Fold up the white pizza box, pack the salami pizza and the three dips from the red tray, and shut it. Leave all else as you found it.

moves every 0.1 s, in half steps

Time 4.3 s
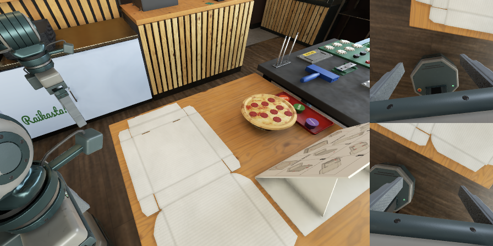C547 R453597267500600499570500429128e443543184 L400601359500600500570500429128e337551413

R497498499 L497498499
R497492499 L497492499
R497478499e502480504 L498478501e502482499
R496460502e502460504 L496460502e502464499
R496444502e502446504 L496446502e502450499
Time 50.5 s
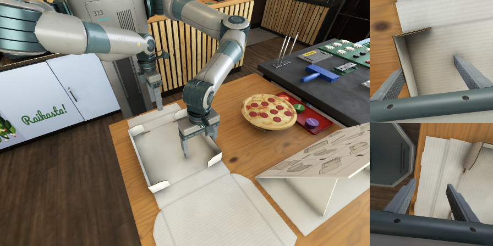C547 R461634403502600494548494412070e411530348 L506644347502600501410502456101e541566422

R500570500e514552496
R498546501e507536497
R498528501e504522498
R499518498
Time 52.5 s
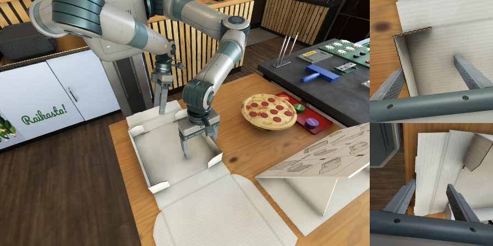C547 R462638401479591465543477413071e436527367 L506644347502600500411502455101e541566422

R517426462507494480500
R524424449513492475500
R532430432518492471500
R538442416522492471500e370476425
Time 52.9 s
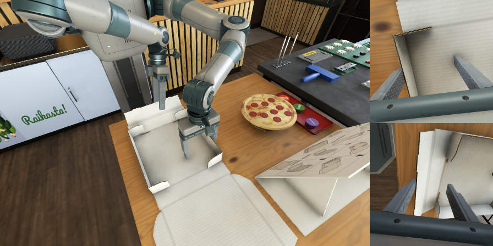C547 R465627395490595470543477413071e422518358 L506644347502600500411502455101e541566422

R544458401523492473500
R543472401520494476480
R512486456517496484500
R473496524515498494475
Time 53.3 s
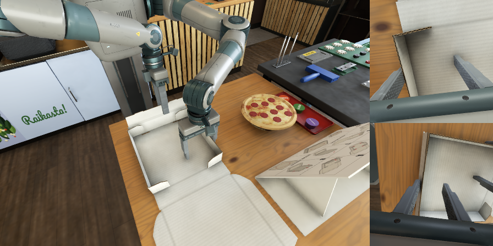C547 R472620381504598483543483412051e404519347 L506644347502600500411502455101e541566422

R442500579512498502500e487500495
R430502600513500505489e501496502
R419506600513500505500
R407510592514500507500
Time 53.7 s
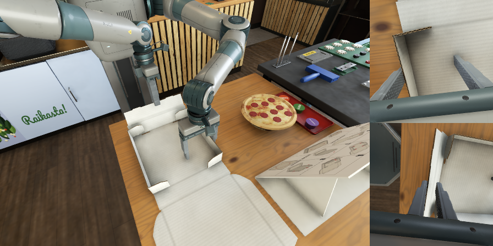C547 R463620392505599491544489411020e402519347 L506644347502600500411502455101e541566422

R395516580514500507500
R393526565515500509500
R414552539
R441576514
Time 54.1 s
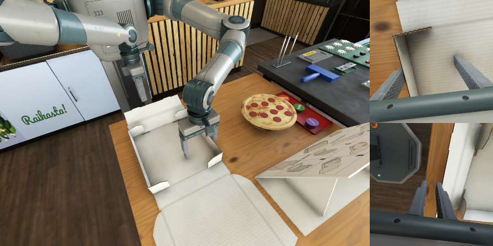C547 R445625405501600499544498410020e398523344 L506644347502600500411502455101e541566422

R470564500
R486538497e497528493
hold
hold
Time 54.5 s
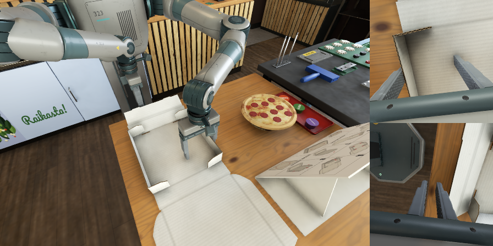C547 R441633405500600500544500410020e398530343 L506644347502600500411502455101e541566422

hold
hold
R505496487
R511492476500500500516
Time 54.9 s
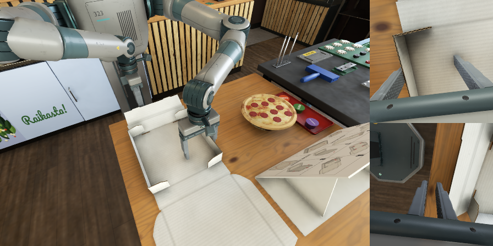C547 R441633405500600500544500410020e398529343 L506644347502600500411502455101e541566422

R514478468497500497500
R514462468494500496533
R519450459
R527452447
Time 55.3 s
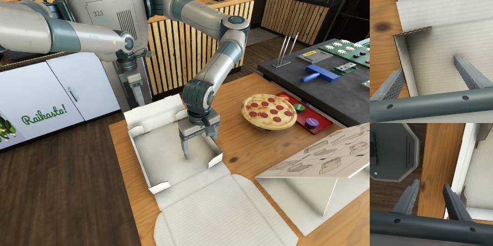C547 R444628400501600497544497410054e394524343 L506644346502600500411502455101e541566422

R532456436
R534464431503500501500
R532476432505500502500
R531490439
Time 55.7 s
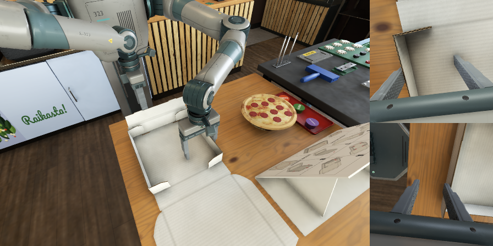C547 R450621388500600499544499410054e388521342 L506644346502600500411502455101e541566422

R527504445503500501500e489510494
R523516451
R521526456
R518534462
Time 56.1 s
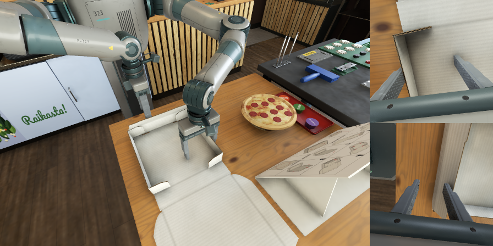C547 R454623380500600500544500410054e386523341 L506644346502600500411502455101e541566422

R514540468
R511544476
R507548482
R505550487
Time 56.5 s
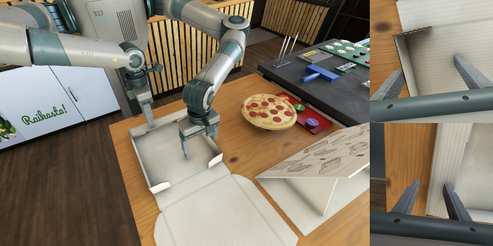C547 R456630376500600500544500410054e387528340 L506644346502600500411502455101e541566422

R503554492
R502558495
R499568498e519542498
R497570503501500502486 L498516510507502495509
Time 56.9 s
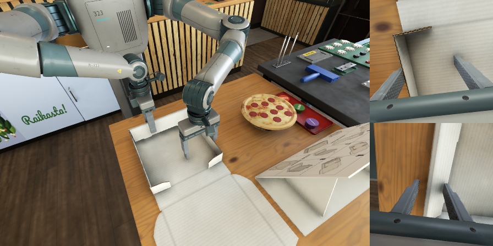C547 R457639375500600499544499410055e389533339 L506644346502600500411502454101e541566422

R498546501 L503492512
R501524497502500499474 L504462514
R498508501 L506418515504502494500
R496498506 L500382515501502497473
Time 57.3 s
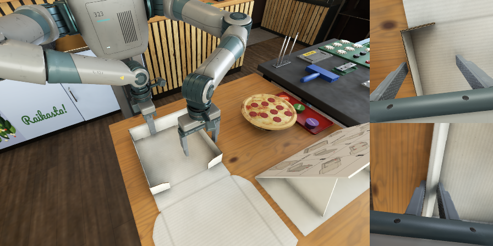C547 R457643374500600499544499410026e390536339 L507640348504600502411504455110e542562422

R494498511 L484398548499502507500
L468432583496502517463
L456468615494500527500
L449488630494500531473
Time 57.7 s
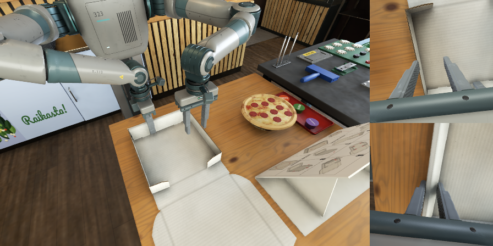C547 R456642375500600499544499410025e390536339 L502626361495600499410495456041e551557431

L445498637494500533500
L443500637493502534472
L442502638493502534500
L446500632494500531500
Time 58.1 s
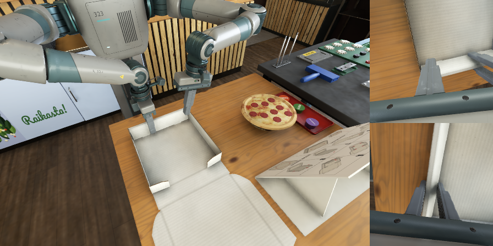C547 R456642375500600499544499410025e390536339 L493626383477597494413476457000e563563449

L460500595497500523500
L477500553
hold
L493500505
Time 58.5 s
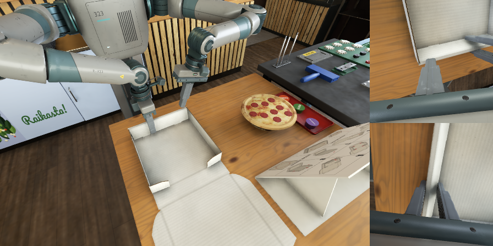C547 R456642375500600499544499410025e390536339 L490626393470595492415469458000e567566460

hold
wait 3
L497498503
R497500503
hold
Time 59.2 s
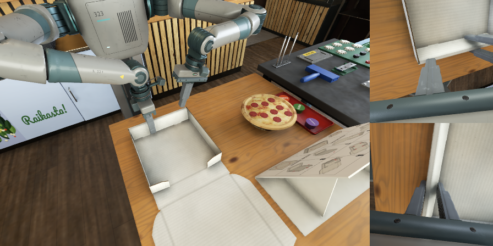C547 R456643375500600499544499410025e390536339 L489626393469595493415469458000e567566460

hold
hold
R495496509501500502495 L498506501
R493496514 L498514501500502500500
R495496513501502502495 L498514501
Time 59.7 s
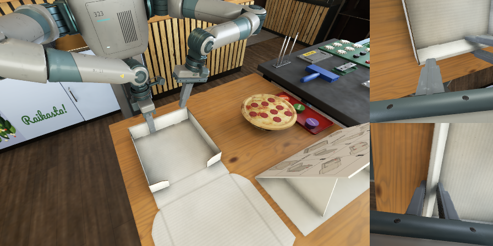C547 R456642376500600499544499410024e390536339 L489626393469595493415469458000e567567460

R495498509503500501505
R497498503503500501505
hold
R496500502503500501505
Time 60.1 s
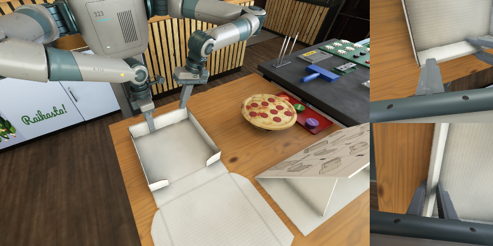C547 R456642377500600499544499410023e390536339 L489628393469595493414469458000e567567460

L499500503
hold
L498500501
R498502501 L498510501e499498498
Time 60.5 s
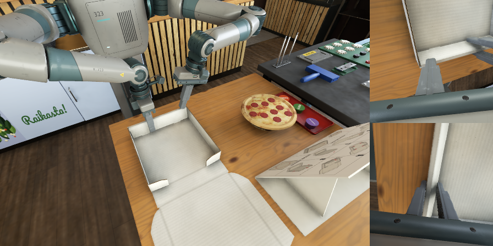C547 R456642377500600499544499410023e390536339 L489628393469595493414469458000e567568460

R499506503 L498528501e498510501
R499514503 L498538501
R497524503503500501505 L498538501
R497526503 L498532501
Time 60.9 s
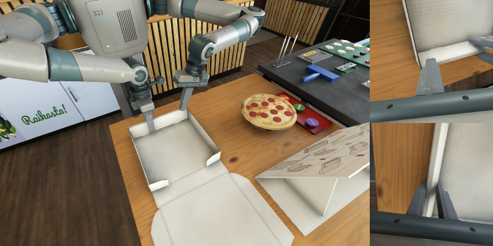C547 R456643377501600498544498410023e390536339 L489631393469595493414469459000e567568460

L498532501
hold
hold
hold
hold
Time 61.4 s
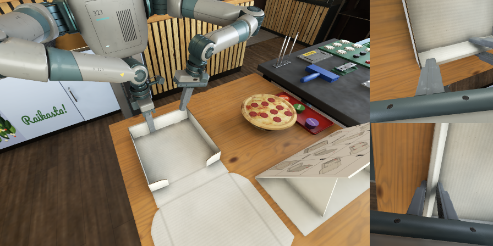C547 R456643377501600498544497410023e391537339 L489631393469595493415469459000e567569460

hold
R497512503505500502492 L498502501
R497498503 L498478501
R497496503 L498472501
L498474501
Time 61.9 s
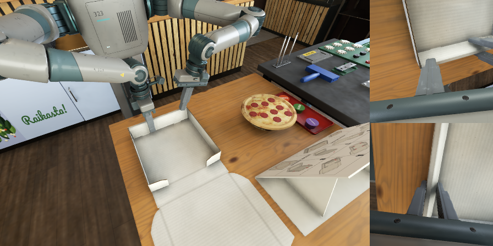C547 R456643377501600498544498410022e390536339 L490630393469595494415469458000e567568460

hold
R495496504
hold
hold
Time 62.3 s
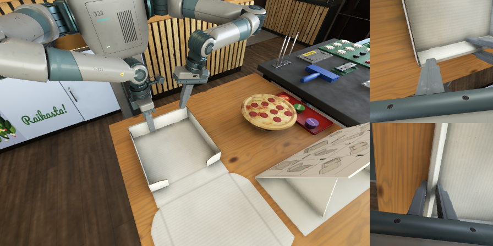C547 R456642377501600498544498410021e390536339 L490628393469595493414469458000e567567460

hold
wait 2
R498500501503500501511
R499500498
hold
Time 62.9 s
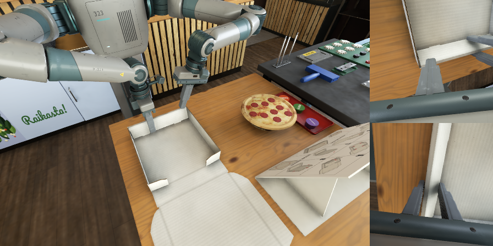C547 R456642377501600499544499410032e390536339 L490628393469595493414469458000e567567460

R497502499
hold
hold
hold
R494500507501500502490
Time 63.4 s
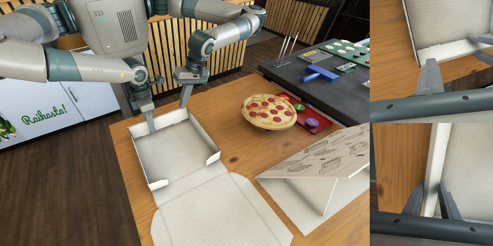C547 R456642377500600499544499410032e390536339 L490628393469595493414469458000e567567460

R493500514501502502490
R491498519500502500490
R492498517500500500490
R494498511502500499490
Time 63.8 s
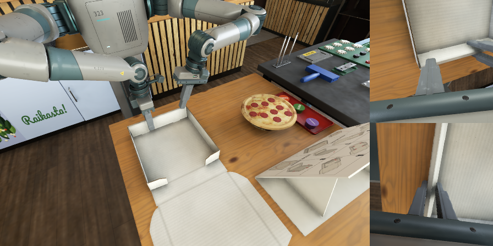C547 R455642379500600499543499410019e390536339 L489628393469595493414469458000e567567460

R496498506503500501490
R497500503503500501491
R497500503503500501491
R497500503503500501492
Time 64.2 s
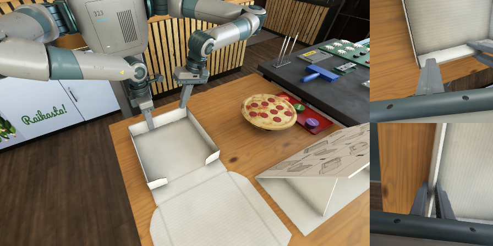C547 R455641379500600498543498410017e390536339 L489628393469595493414469458000e567567460

R496500502504500500492
hold
hold
hold
R499500503503500501500
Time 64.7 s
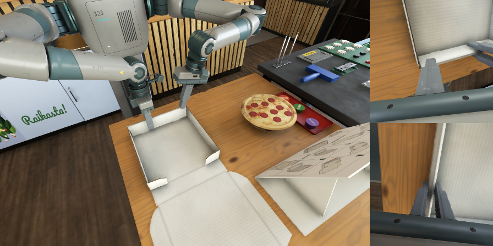C547 R454641379500600498543498410015e390536339 L489628393469595493414469458000e567567460

hold
hold
hold
hold
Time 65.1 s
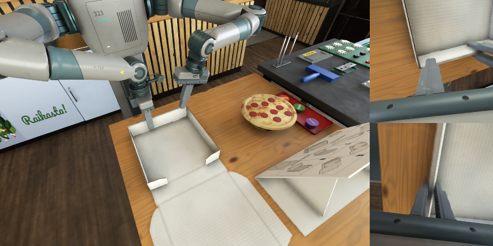C547 R455641379500600498543498410015e390536339 L489628393469595493414469458000e567567460

R497500503497500499500
R495500504491500495500e505492502
R495500504486500493500
R496498502483500492493
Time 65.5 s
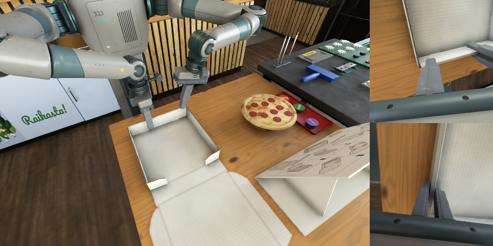C547 R454642379502600495543494410011e391535340 L489628393469595493414469458000e567567460

R498498501486500493500
R498500501494500496500
R498500501509500505500
R498500501522500510500
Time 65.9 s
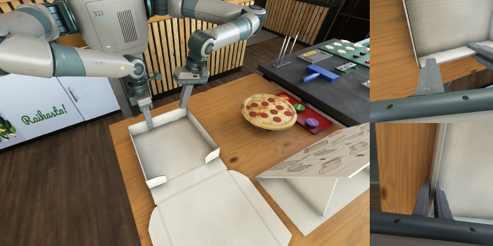C547 R454642379504600491543490410011e392534340 L489628393469595493414469458000e567567460

R498500501519500509500
R498498501511500504500
hold
hold
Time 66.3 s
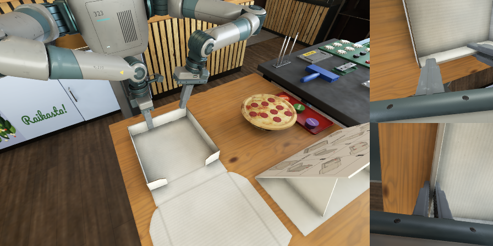C547 R454642379500600499543499410010e391535339 L489628393469595493414469458000e567567460

R499500503503500501504
hold
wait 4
L493500509
R498502501 L490504517
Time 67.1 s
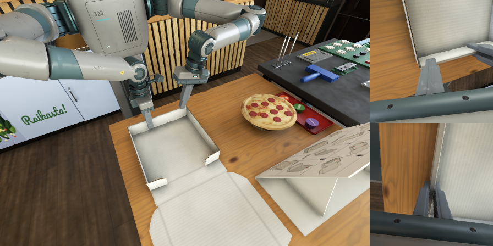C547 R454642379500600499543499410009e391535339 L489628393469595493414469458000e567567460

R498506501 L490520517500502500500
R498514501 L493536509
R498522501 L497540503
R498530501 L498536501
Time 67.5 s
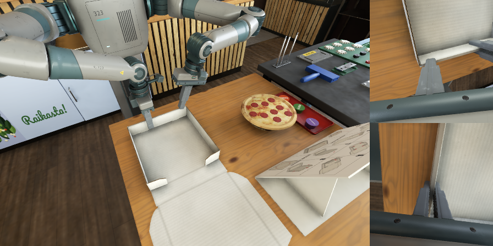C547 R454642379500600499543499410009e391535339 L488630395469595493414469459000e567569461

R498532501 L498536501
hold
hold
hold
